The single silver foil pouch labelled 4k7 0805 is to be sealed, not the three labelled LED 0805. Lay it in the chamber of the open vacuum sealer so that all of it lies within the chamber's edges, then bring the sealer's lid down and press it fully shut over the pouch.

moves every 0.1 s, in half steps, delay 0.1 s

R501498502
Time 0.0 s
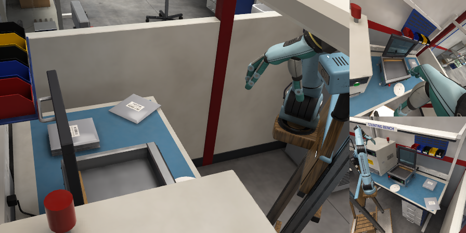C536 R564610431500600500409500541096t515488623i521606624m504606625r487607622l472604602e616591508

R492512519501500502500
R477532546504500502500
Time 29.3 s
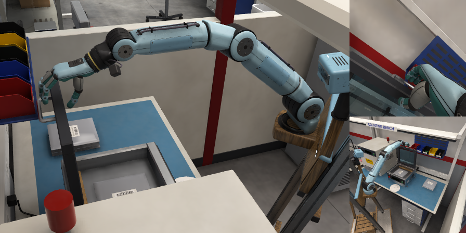C536 R426646464462591486414460468052t515513625i521580625m504580625r488581622l472583609e556620520

R504518499
R507534499t500501500i500499500r500499500
R517548502m500499500
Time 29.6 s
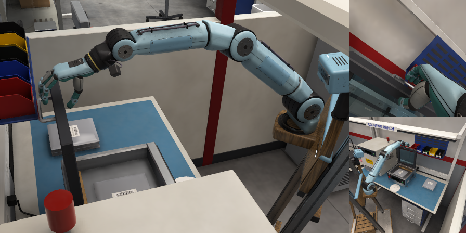C536 R426646464462591486414459468052t515513625i521580625m504580625r488581622l472583609e556620520

R530546507t500502500i500498500m500498500r500498500l500499500
R551532516t500504500m500499500l500498500
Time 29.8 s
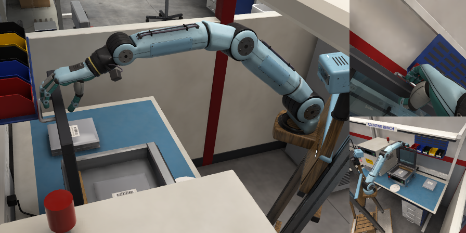C536 R427651464462591486414460468051t515514625i521580625m504580625r488581622l472583609e558618521

R566516523t500501500m500499500l500499500
R578510529t500503500i500498500m500499500l500499500
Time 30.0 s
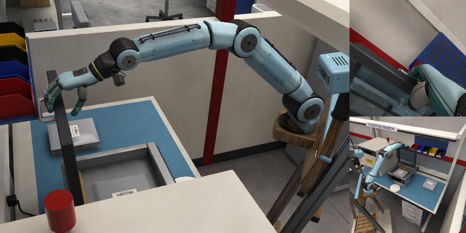C536 R431654465462591485415459468048t515516625i521579625m504579625r488580622l472584609e562613522

R579508530500500500500t500507499i500495500m500497500
R578506529t501514497i500492499m500496499r500498499l500498500
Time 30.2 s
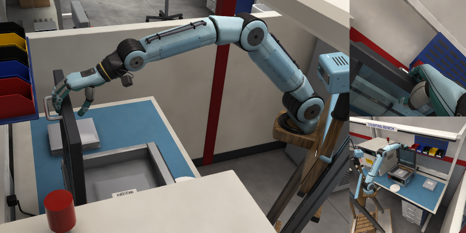C536 R435655467462591486415459468048t515516625i521579625m504579625r488580622l472584609e565611523

R574506527t501513497m500496499
R568506523t501508498r500498500l500498500
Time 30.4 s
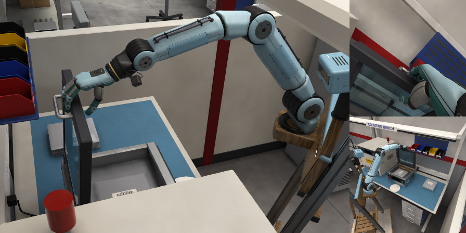C536 R441655469462591485415459468040t515522624i521577625m504578625r488579622l472583609e570606525

R560500522t499494502i500501501m500500501l500497500
R538476513t499490503i500499501m500498501r500496500l500494500
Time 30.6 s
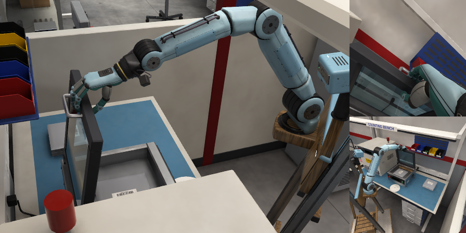C536 R446656471462591485415459468030t516529622i521574625m504576625r488578621l472582609e575602526

R516448505t499493502i500501500m500499500r500499500l500497500
R488426494502500493500t500501500i500498499m500499499r500496500l500496500
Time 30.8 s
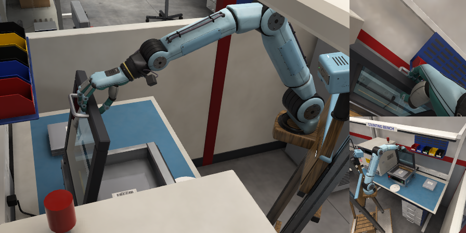C536 R450656472462591485415459468037t515524624i521576626m504576626r488577622l472579609e579600527

R465418487506500488500t501510498i500496499m500498499r500495500l500495500
R443440478508500478500t501516496i499492499m500497499r500494500
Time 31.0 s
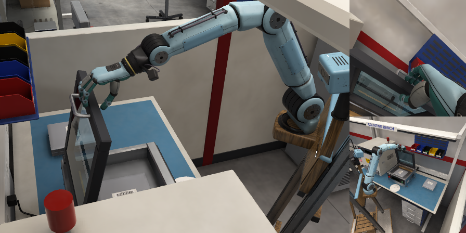C536 R449649472463592486414460468037t515523624i521575625m504575625r488575622l472577609e577600528

R431468473511500471500t501516496i499492499m500496499
R435500475511500471500t500509498r500497500l500497500
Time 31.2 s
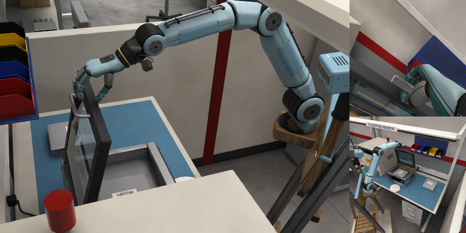C536 R446645471466593488413464467028t516530623i521572625m504574625r488572622l472573609e574602527

R453530481508500478500t499491503i500502501m500500501
R473548491505500486500t499489504i501500502m500498502r500498500l500497500
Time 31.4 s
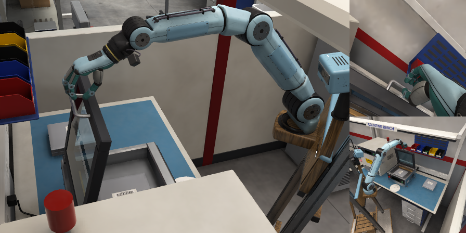C536 R441644469475596491410473466016t516538621i520567624m504571624r488570622l472572609e565610524

R489558496i501500501m500497501
R504552502t500500501i500496500m500495500r500495500l500496500
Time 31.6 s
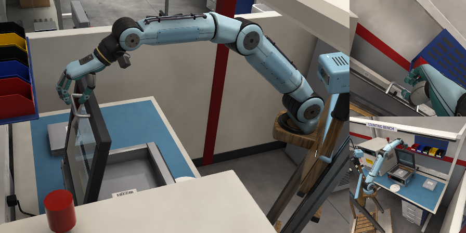C536 R438648468479598493409478466025t515530623i521569625m504572625r488569622l472571609e560616521

R522540508t500504500i500494500m500494500l500495500
R542526515500500497500t500504500m500495500r500495500l500495500
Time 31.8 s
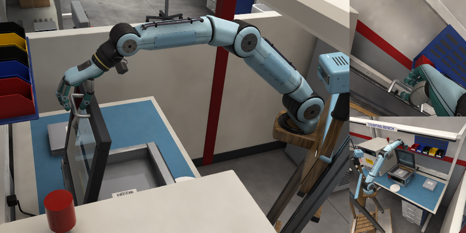C536 R437652468480598493408479466024t515529624i521567625m504569625r488567622l472569609e559617521

R557518522t500504500i500495500m500495500r500495500l500495500
R576520527502500496500t500503500i500494500m500495500r500495500l500495500
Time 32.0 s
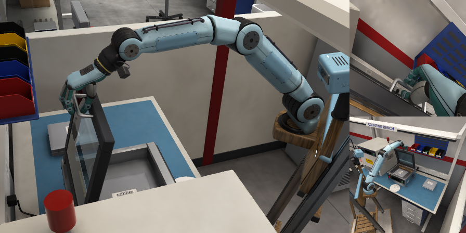C536 R439655468481598493408480466016t515533624i521563626m504565625r488564622l472566609e561614523

R594526533502500496500t500503500i500494500m500495500r500495500l500495500
R609536540502500493500t500503500i500494500m500495500r500495500l500501500
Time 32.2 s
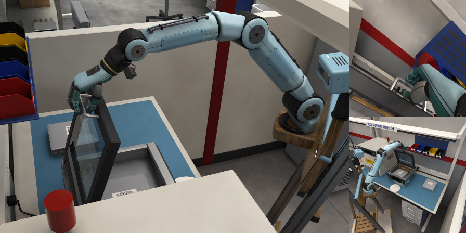C536 R446657471482598493408481466010t515535624i521559626m504562625r488560622l472563609e569607526

R620548544504500492500t500503501i500494500m500495500r500495500l500502500
R620558544503500490500t499503501i500494500m500495500r500495500
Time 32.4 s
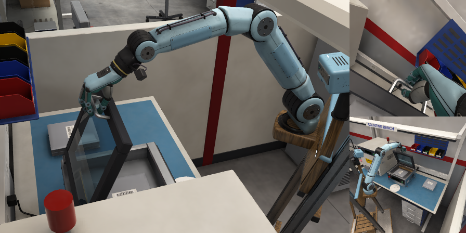C536 R452659473483598494408482466006t516536624i521557626m504559625r488558622l472562609e572604527

R619566542503500490500t499504500i500499499m500495500r500495500
R615574540503500490500t500506499m500494500r500496500
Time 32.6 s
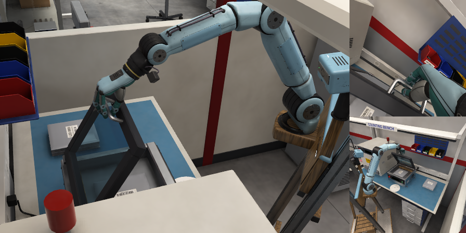C536 R461664477485599494407484465002t515538625i521554626m504556626r488555622l472564609e579599530

R609582540504500492500t501508497i500494498m500499499r500495500
R603590539504500492500t502515494i499490497m500498498r500495500l500499500
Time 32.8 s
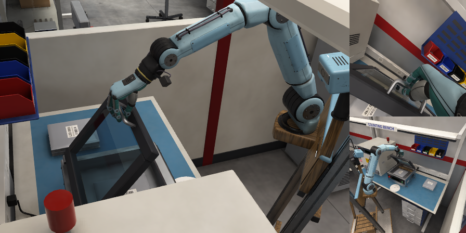C536 R470669480488599495407487465000t515539625i521553625m504553626r488552622l472564609e585595532

R598596535505500491500t502520491i499486495m500498497r500496498
R591602533504500489500t502521491i498486495r500496498
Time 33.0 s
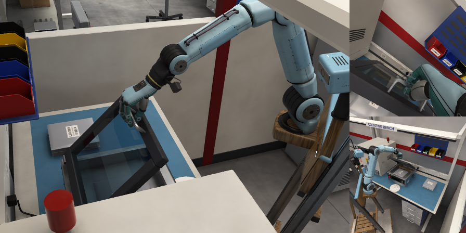C536 R478676483490599496407489465000t515541624i521552626m504552625r488551623l472564609e590593533

R584606531503500490500r500496498l501499500
R578612529503500490500t502518492i498486494r501498499
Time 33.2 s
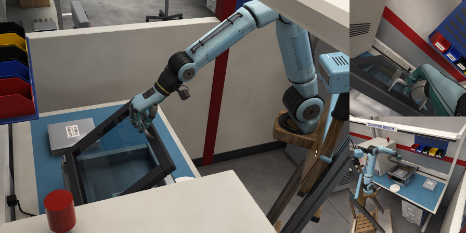C536 R486684486492600497407492465000t515543623i522552626m504551623r487550622l472563609e592592533

R571618526504500492500i499484493r501498499
R563620522504500492500l500499500
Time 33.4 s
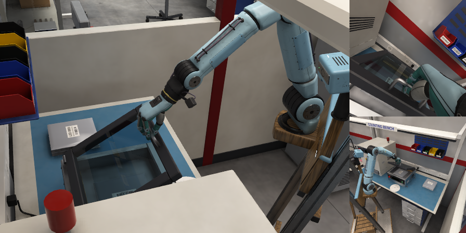C536 R492693488495600498406494465000t515543623i520553626m504551623r487548621l472563609e593591533

R553620520504500492500r500499500
R542612515
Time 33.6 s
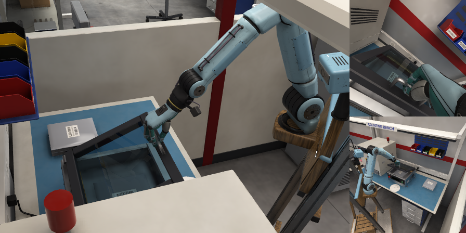C536 R498705490497600499406497465000t514544623i518552626m504551623r488548621l472562609e590593530

R531594511l500499500
R523578507t504518492r500498499
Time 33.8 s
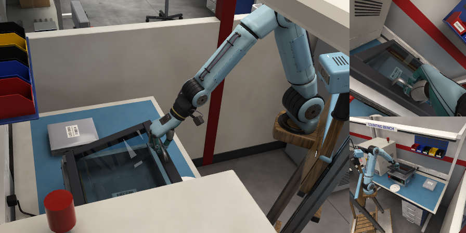C536 R500712491499600499406499465000t514544623i518552626m504551623r488548621l472562609e589594528

R518562507
R511550504t502510496i502491497m500499500r500499500
